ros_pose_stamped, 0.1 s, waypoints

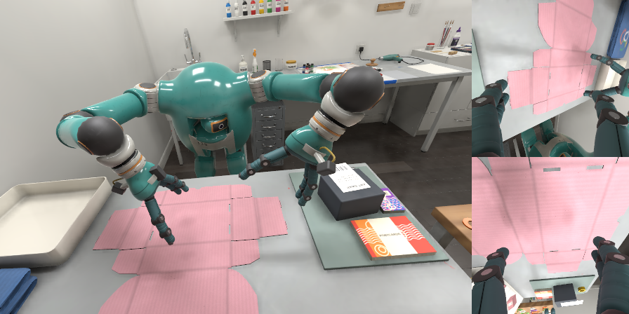R 611 -50 910, -4 33 -94, -100 0 4, 126, tips 0 -75 146, 12 74 147, -12 74 147. L 630 189 977, 0 -56 -83, 1 -83 56, 126, tips 0 75 145, 12 -74 147, -12 -74 147. Base. Camera 971 122 1293, -83 -2 -56, 3 99 -9
right_pose: {position: {x: 0.6109, y: -0.0496, z: 0.9096}, orientation: {x: -0.693, y: 0.700, z: 0.135, w: 0.105}}
right_gripper: {position: 0.1261}
right_thumb: {thumb_x: 0.0000, thumb_y: -0.0749, thumb_z: 0.1456}
right_index: {index_x: 0.0115, index_y: 0.0737, index_z: 0.1467}
right_middle: {middle_x: -0.0115, middle_y: 0.0737, middle_z: 0.1467}
left_pose: {position: {x: 0.6300, y: 0.1895, z: 0.9770}, orientation: {x: 0.956, y: 0.004, z: -0.003, w: 0.294}}
left_gripper: {position: 0.1261}
left_thumb: {thumb_x: 0.0000, thumb_y: 0.0751, thumb_z: 0.1455}
left_index: {index_x: 0.0115, index_y: -0.0741, index_z: 0.1465}
left_middle: {middle_x: -0.0115, middle_y: -0.0741, middle_z: 0.1465}
base: {forward: 0.0000, left: 0.0000, turn_left: 0.000}

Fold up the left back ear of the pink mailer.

right_pose: {position: {x: 0.6100, y: -0.0493, z: 0.9092}, orientation: {x: -0.696, y: 0.696, z: 0.141, w: 0.106}}
right_index: {index_x: 0.0115, index_y: 0.0736, index_z: 0.1468}
right_middle: {middle_x: -0.0115, middle_y: 0.0736, middle_z: 0.1468}
left_pose: {position: {x: 0.6442, y: 0.1390, z: 0.9730}, orientation: {x: 0.959, y: -0.002, z: -0.004, w: 0.282}}
base: {forward: 0.0000, left: 0.0001, turn_left: 0.000}
